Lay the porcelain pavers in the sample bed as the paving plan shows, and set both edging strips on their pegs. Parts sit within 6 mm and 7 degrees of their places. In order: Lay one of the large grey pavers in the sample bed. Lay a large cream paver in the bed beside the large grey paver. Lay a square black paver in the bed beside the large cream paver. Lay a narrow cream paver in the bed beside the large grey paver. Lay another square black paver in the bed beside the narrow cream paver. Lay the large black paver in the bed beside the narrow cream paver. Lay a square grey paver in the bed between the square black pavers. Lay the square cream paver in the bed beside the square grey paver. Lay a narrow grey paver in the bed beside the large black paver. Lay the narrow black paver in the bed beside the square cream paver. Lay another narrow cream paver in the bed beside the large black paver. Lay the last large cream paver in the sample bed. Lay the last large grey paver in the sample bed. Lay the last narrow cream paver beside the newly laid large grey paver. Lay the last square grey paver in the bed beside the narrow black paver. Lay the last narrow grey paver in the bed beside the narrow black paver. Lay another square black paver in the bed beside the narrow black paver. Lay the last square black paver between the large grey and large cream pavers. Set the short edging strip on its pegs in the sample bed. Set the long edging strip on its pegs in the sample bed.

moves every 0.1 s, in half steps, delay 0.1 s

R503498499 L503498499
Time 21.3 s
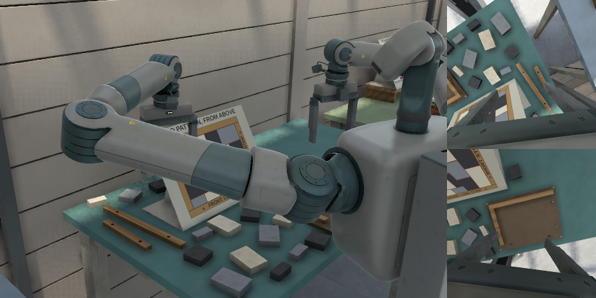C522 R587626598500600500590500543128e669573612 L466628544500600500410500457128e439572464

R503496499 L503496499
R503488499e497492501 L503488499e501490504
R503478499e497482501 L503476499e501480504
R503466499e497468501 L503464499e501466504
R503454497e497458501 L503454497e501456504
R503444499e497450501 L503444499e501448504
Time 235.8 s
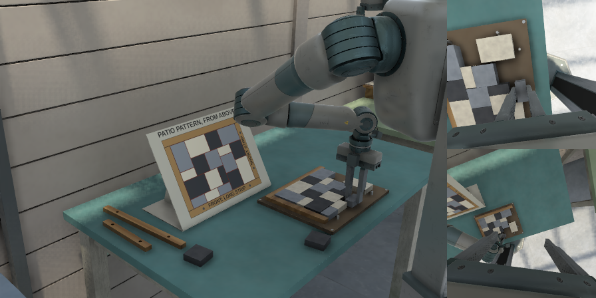C522 R626565640500600500594500534128e709512647 L607675588500600500573500432027e523596583

hold
hold
L499500497500500500510
L499500497500500500506
L499500497502500501500
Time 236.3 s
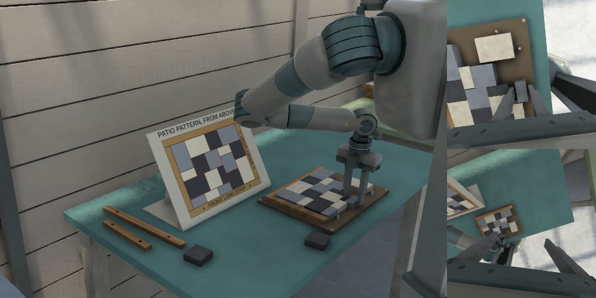C522 R626565640500600500594500534128e709512647 L607676588500600500573500432037e523597582

L499496497510500509500
L501494498519500521500e545500525
L501490496525500527500
L503490497526500529500
L501488496528500532500e583498537
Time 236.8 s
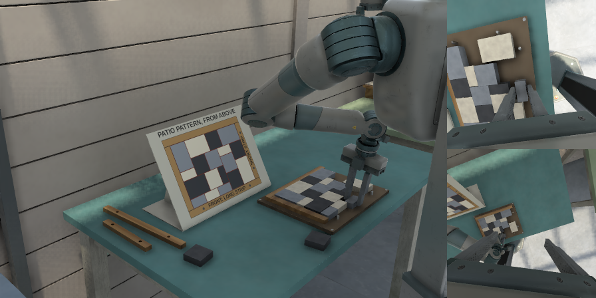C522 R626565640500600500594500534128e709511647 L607675588490599510572515432033e529597585

L500490500526500529500e587486544
L491490508521500521500e558476537
L483494514
L478496516
L477500514
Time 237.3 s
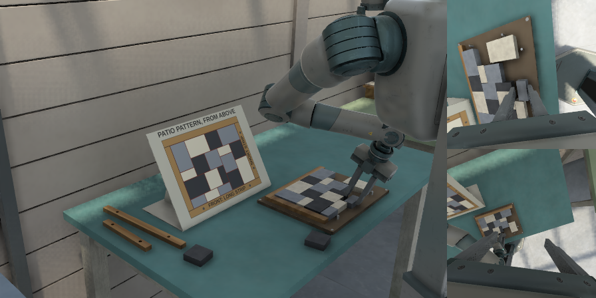C522 R627565640500600500594500534128e709512647 L606674589474593525568536436033e543595592

L484500510
hold
hold
hold
hold
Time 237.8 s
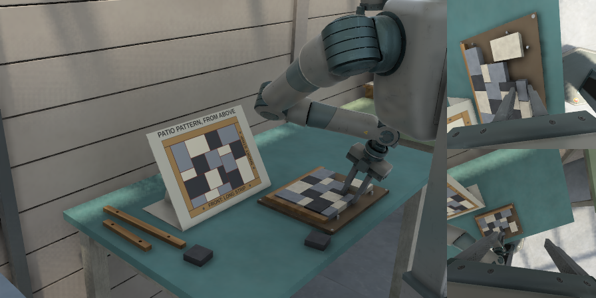C522 R626565640500600500594500534128e709511647 L604674591474594524568535436033e540594592

hold
L502474494e511466524
L502452488e512448535
L490440480498498499500
L468448469494496498540
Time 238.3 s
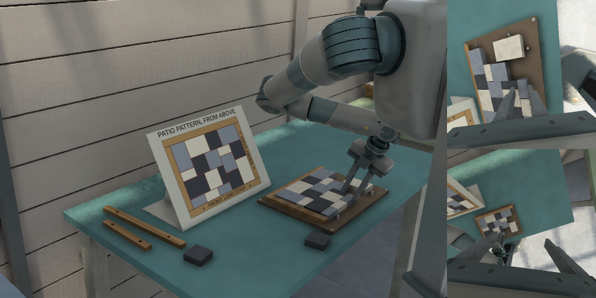C522 R626565640500600500594500534128e709512647 L604669591475594525568535436033e542590595

L432464457489492494500
L400478443485490489500
L379488437481490486500e345464440
L372492432481490486500
L375494431481488486500
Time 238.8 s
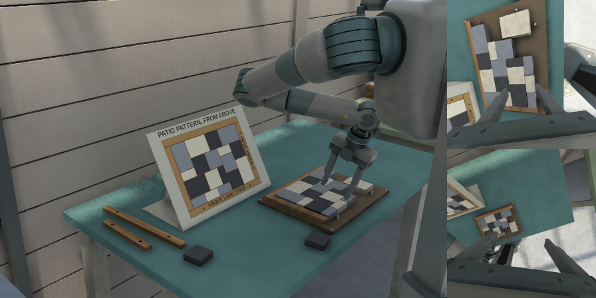C522 R626565640500600500594500534128e709512647 L587663581480597515574525437073e524584591

L377494430481488486500
L377494430481488486500e343440379
L377496430481490486500e354432366
L378500428481490486500e365428355
L379502426483490486500e380430341
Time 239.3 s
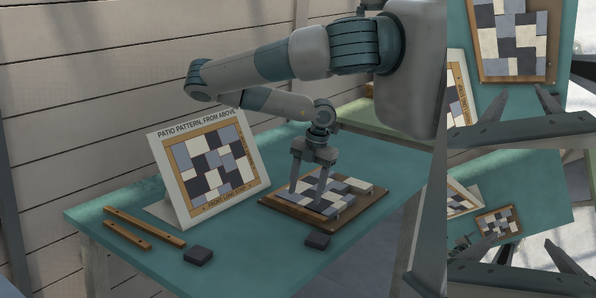C522 R626565640500600500594500534128e709511647 L558662565491600499581507442073e484570562

L379504424488492490500e398440331
L382506423e415458316
L382506421e434464311
L383508419e451468304
L383506419e467460311
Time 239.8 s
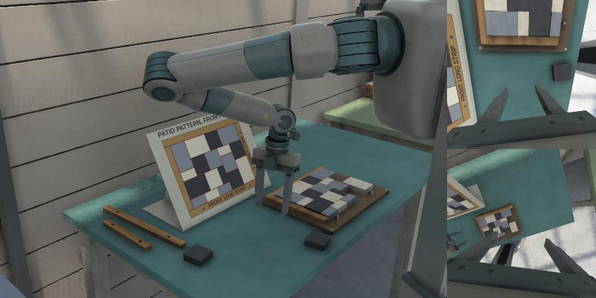C522 R626565640500600500594500534128e709512647 L535664551496600493583500444073e468562531

L382508421
L384506422
L384508422
L387508420
L387508420
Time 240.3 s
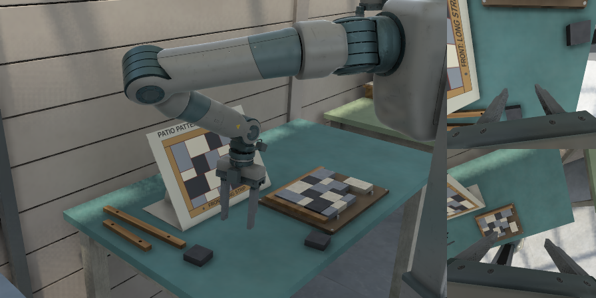C522 R626565640500600500594500534128e709512647 L510666535496600493583500444073e464552492

L392508422
L403508428
L424510442
L444510457
L470506476
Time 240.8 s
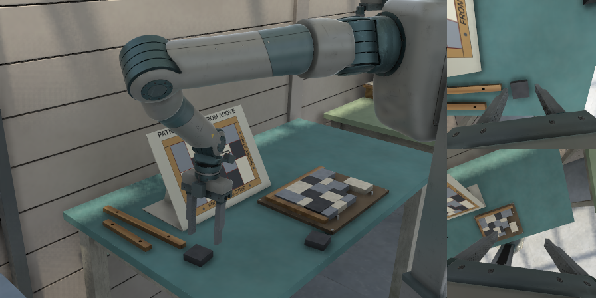C522 R626565639500600500594500534128e709512647 L489668520496600493583500444073e469543468

L487502488
hold
hold
hold
hold
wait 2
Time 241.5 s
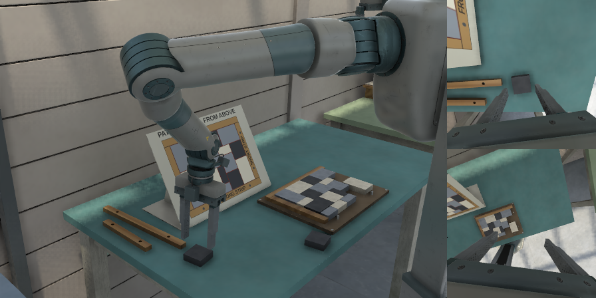C522 R626565640500600500594500534128e709512647 L486669518495600493583500444073e470542465

hold
L506498502
hold
hold
L504498499
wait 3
L503518499
L503538499
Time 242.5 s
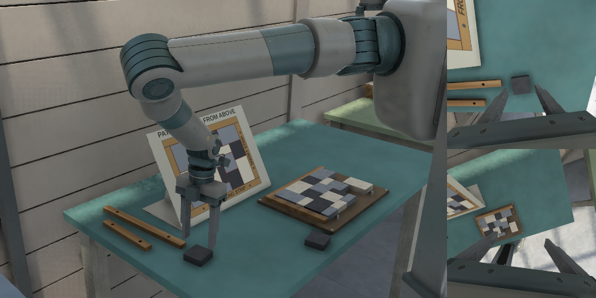C522 R626565640500600500594500534128e709512647 L487669518495600493583500444073e470542465

L501550498
L500546500
L502534501
L503522499
hold
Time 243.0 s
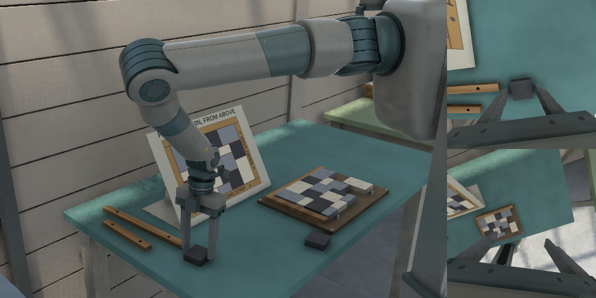C522 R626565640500600500594500534128e709512647 L487678518495600493583500444073e468545472

hold
L503498499
L502498501500500500460
L502498501500500500460
L502498501500500500460
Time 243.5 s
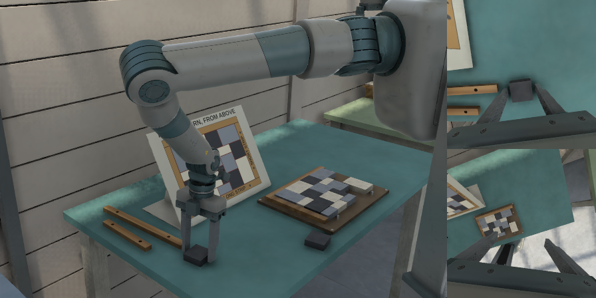C522 R626565639500600500594500534128e709512647 L487679518495600493583500444062e467546473

L503498499500500500490
L503498499500502500490
L503498499500502500490
hold
hold
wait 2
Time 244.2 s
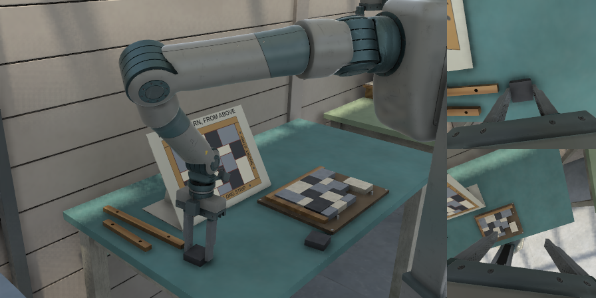C522 R626565640500600500594500534128e709512647 L487679518495600493583500444056e467546474

L503472499
L506444502
L519414514
L539404529500502500500
L565422554
L586450573499504502500
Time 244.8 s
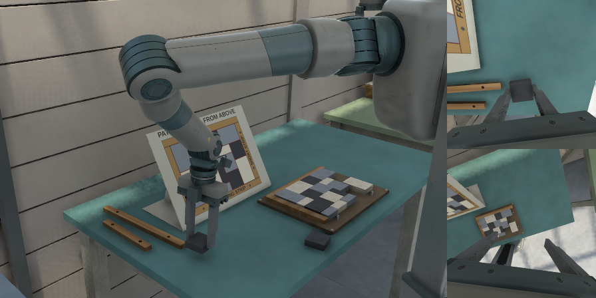C522 R626565639500600500594500534128e709512647 L489668520495600493583500444056e469542467

L600478588500504500500
L605492594500504500500
L607500594500504500500e475556653
L609500593500504500500e486558670
L610500591500504500500e497556675
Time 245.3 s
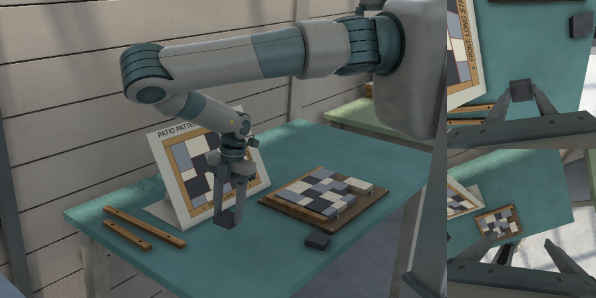C522 R626565640500600500594500534128e709512647 L508662538495600493581500441056e464550488

L612500592501504498500e510554673
L609500593501504498500
L608500595501504498500
L609500593500504500500
L609500593502504501500e560546662
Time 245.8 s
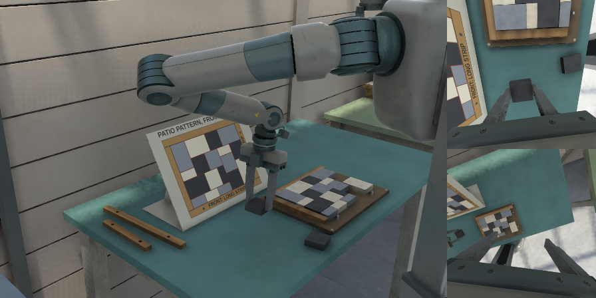C522 R626565640500600500594500534128e709512647 L531663558495600493579500439056e467562524

L610500591502504501500e567540653
L609500593503504499500e576534644
L609500593501504498500e582532633
L607500593501504498500e587528624
L607500593e593524617
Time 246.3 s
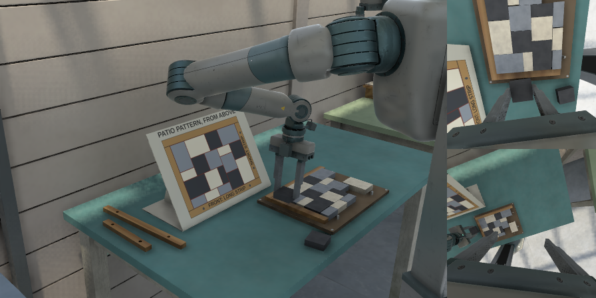C522 R626565640500600500594500534128e709511647 L554663578494600493578500437056e481571556

L607500593502504501500e595520610
L607500593e600516603
L607500593503504499500e603514593
L607500593503504499500e603512585
L605500592e609508580
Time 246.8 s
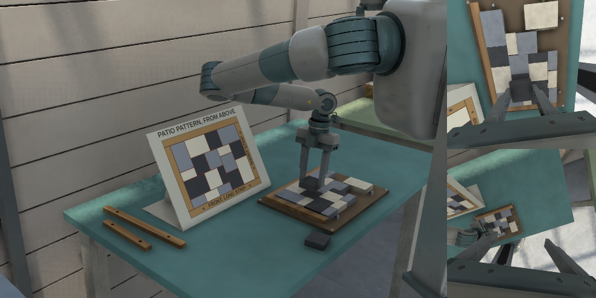C522 R626565640500600500594500534128e709511647 L576664598494600493576500435056e502576579

L605500592501504498500e611508573
L603500591503504499500
L599504586503504499500
L590508579503504499500
L569516560
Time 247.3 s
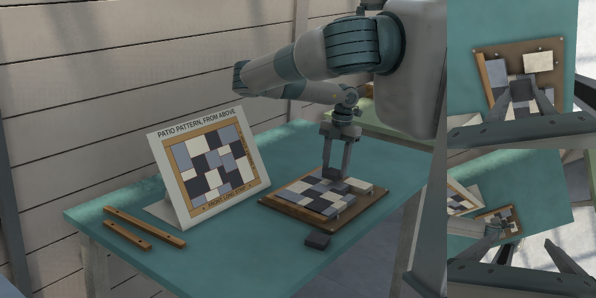C522 R626565640500600500594500534128e709511647 L599665617494600493574500433056e525577594

L546520540
L523516520
L508508507
hold
hold
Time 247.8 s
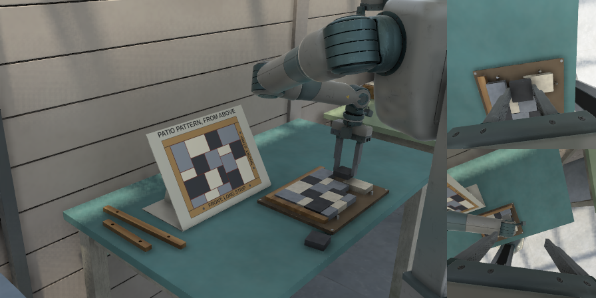C522 R626565640500600500594500534128e709511647 L609668627495600494573500432056e537580598

hold
L499498497499500502500
hold
hold
hold
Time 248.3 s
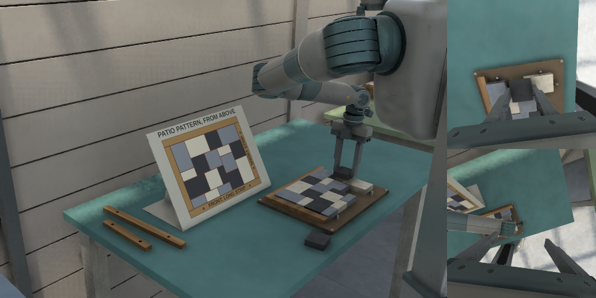C522 R626565640500600500594500534128e709511647 L609669627494600494573500432056e537580599

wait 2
L497496497
L495496494
hold
L495498494
hold
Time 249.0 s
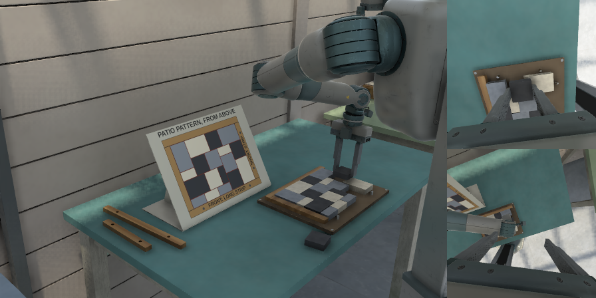C522 R626565640500600500594500534128e709511647 L608668626494600494573500432056e537580599

hold
hold
L500510500
L498522499
L497532497
L495530496
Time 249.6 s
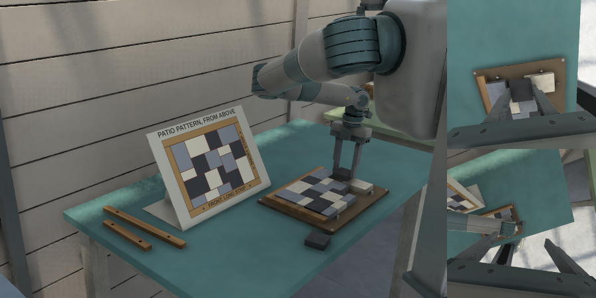C522 R626565640500600500594500534128e709511647 L608670626494600494573500432056e537581598

L495530494
L495534494
L495532494499498502500
hold
hold
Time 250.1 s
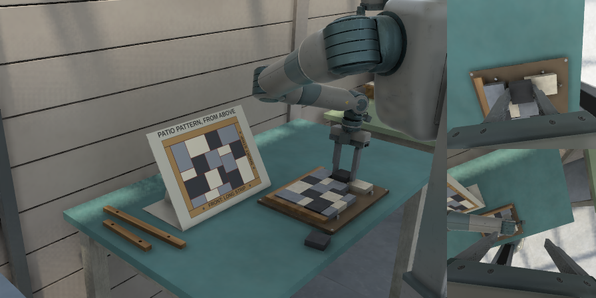C522 R626565640500600500594500534128e709512647 L608673626495600494573499432057e537582597

hold
L497502495
L498486493
L499476483
L505468470
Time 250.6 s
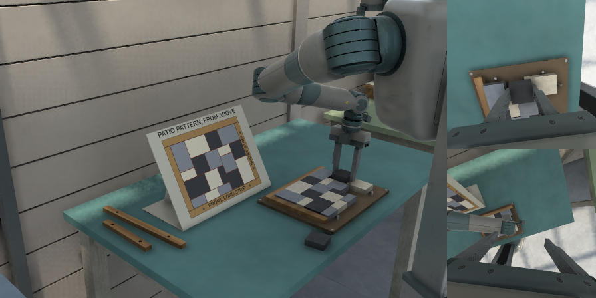C522 R626565640500600500594500534128e709512647 L608673626494600493574500432056e537582597

L513476439
L522488410
L528498391
L529502389
L522504410
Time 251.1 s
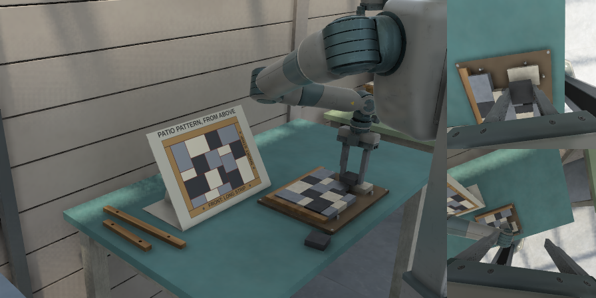C522 R626565640500600500594500534128e709511647 L612670611494600494574500432056e536583597

L515504438497500501500
L506502466
L503500484
hold
hold
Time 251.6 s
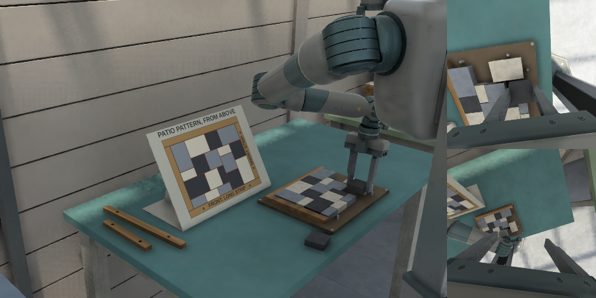C522 R626565640500600500594500534128e709511647 L615671601493599493574500432056e537587595

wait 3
L499510497
L499522497
L495530494
L495530494
L495526494
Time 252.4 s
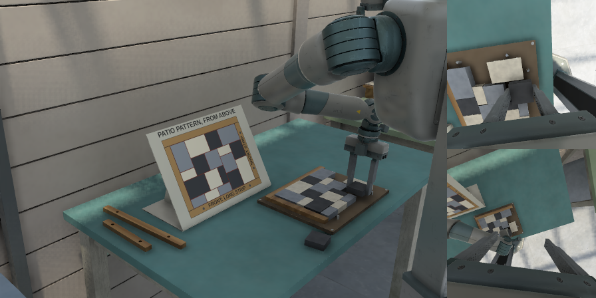C522 R626565640500600500594500534128e709511647 L614674601493599493574500432056e537588594

L497520497
L499512497
L499504497
hold
hold
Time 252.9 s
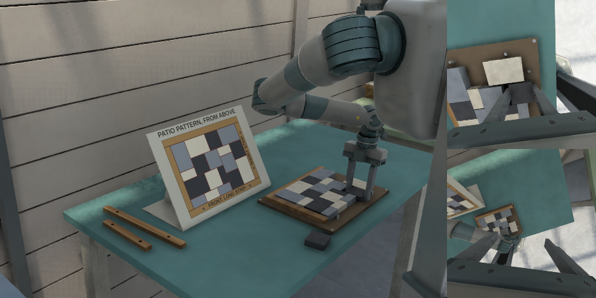C522 R626565640500600500594500534128e709511647 L614678601493599493574500432056e537591593

L499498497501500498510
L499498497501500498505
hold
hold
L499498497502500501500
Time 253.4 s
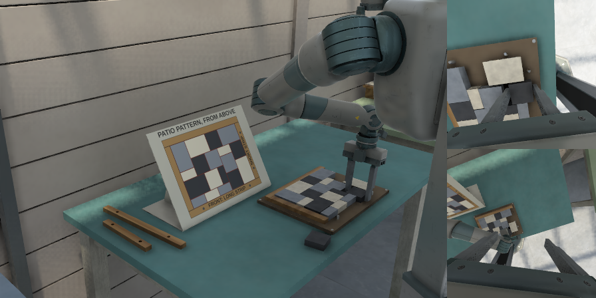C522 R626565640500600500594500534128e709511647 L614678601494600493574500432061e537591593

L499490497511500506500
L499482497522502509500
L501474498530502512500e520486517
L501474498532502512500e522488515
L492480504522502509500e511486512
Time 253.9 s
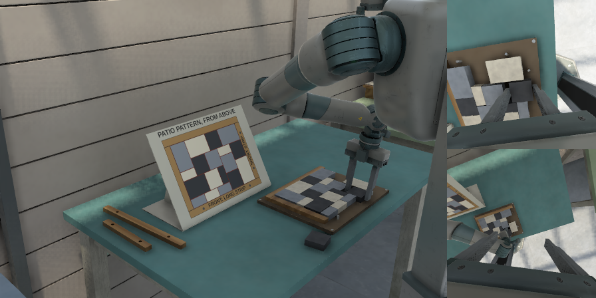C522 R626565640500600500594500534128e709511647 L614676601490599503573509432061e538590594

L484490512
L478496516
L478498516
L484498510
hold
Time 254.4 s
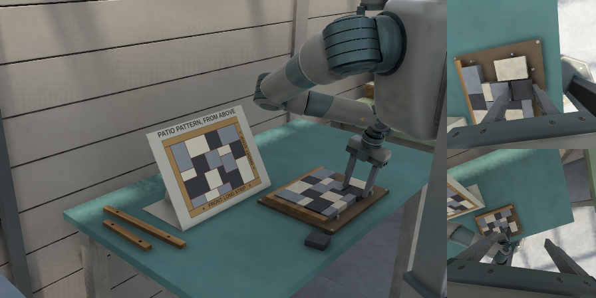C522 R626565640500600500594500534128e709511647 L612674603486598512572518433062e539587595

hold
hold
hold
hold
L499486496
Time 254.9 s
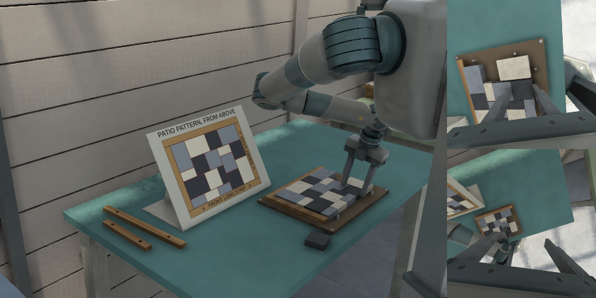C522 R627565640500600500594500534128e709511647 L611674604486598512572519433061e538587595

L503474499501500498500
L506470514492500491500
L510478535483500482500
L512488554475500473500
L514494567470500468500
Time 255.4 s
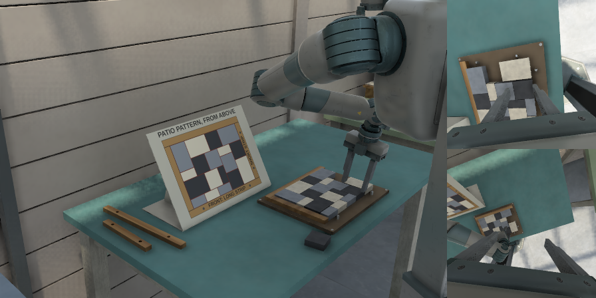C522 R626565640500600500594500534128e709511647 L612670606490599509572513432061e536585596

L514498569471500466500
L515502566473500466500
L510510543482498478500
L506516521
L503518503
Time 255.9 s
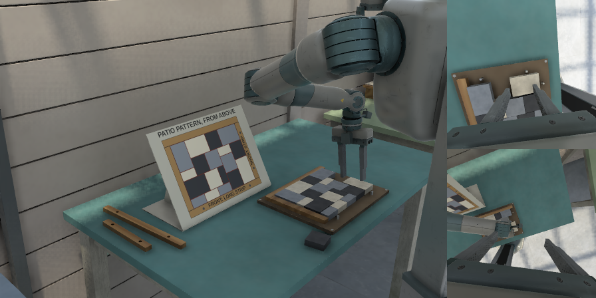C522 R626565640500600500594500534128e709511647 L615670620512599488572483433061e531584594

L501518496
L504512493
L506506489
L508500488
L507498490
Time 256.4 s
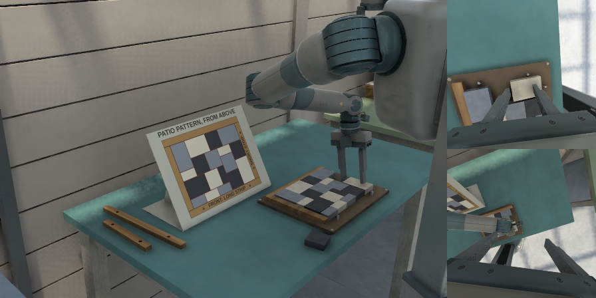C522 R626565640500600500594500534128e709511647 L616674620513598487572481433061e532586593

hold
L502498494
hold
L499498496
hold
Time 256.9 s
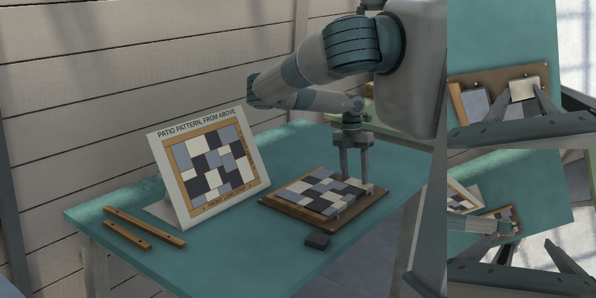C522 R626565640500600500594500534128e709511647 L617674619513598487572482433062e533586594

hold
L496476499
L489456494499500502500
L475446473498498506500
L459456443495498509511
L445474409494496513500
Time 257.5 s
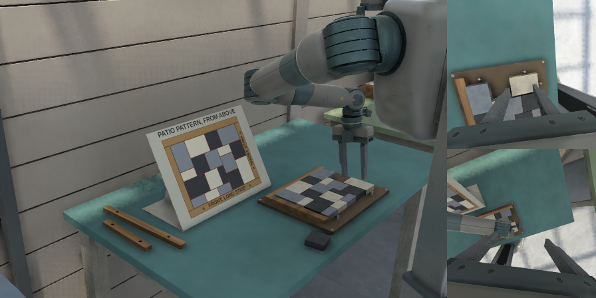C522 R626565640500600500594500534128e709511647 L614667617511598487573483434061e531583594

L435488387491496516500
L431496373490494518500e451496476
L430498371490494518500
L430500371490494518500
L430500371490494518500
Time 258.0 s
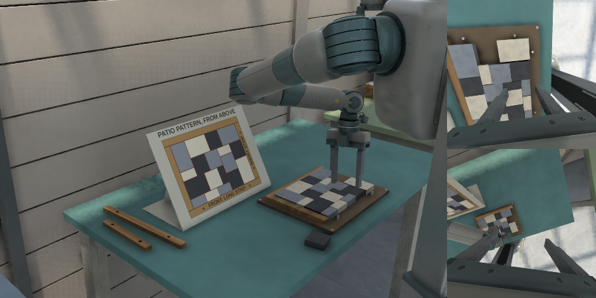C522 R626565640500600500594500534128e709512647 L601665594501598482577488437072e520582590

L430500371488494517500
L430498371488494517500
L430500371488492517500
L430500371488492519500
L430500371488492519500e465516459
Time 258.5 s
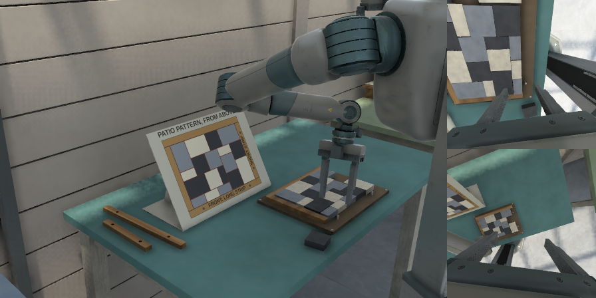C522 R626565640500600500594500534128e709512647 L586665567490596475581493442072e511585582

L431500373488492517500e465516458
L435502379489494515500e466518456
L441508389491494514500e469522452
L454514414493496510500
L469520438496496507500
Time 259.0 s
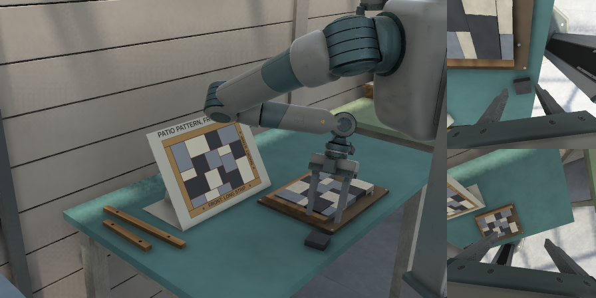C522 R626565640500600500594500534128e709512647 L572666542481592467585499447072e503589572

L483516467
hold
L499502496
hold
hold
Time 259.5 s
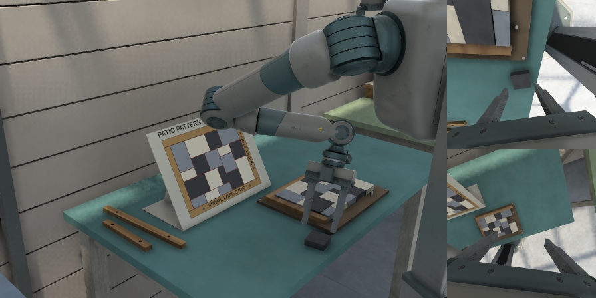C522 R626565640500600500594500534128e709511647 L569669536479592466585500448072e501592567

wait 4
L503500499
hold
L503500499
hold
hold
L501520498
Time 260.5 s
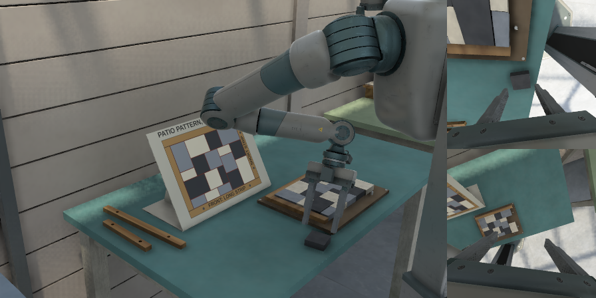C522 R626565640500600500594500534128e709511647 L569669536479591466585500448072e501592567

L503540499
L503552499
L503548499
L501536498500498500500
L499524497
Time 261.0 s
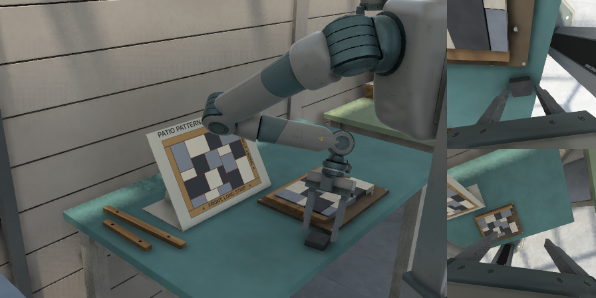C522 R626565640500600500594500534128e709511647 L570677536479591465585500448072e502596566

hold
L501504498
hold
L501500498500500500460
L501498498500500500460
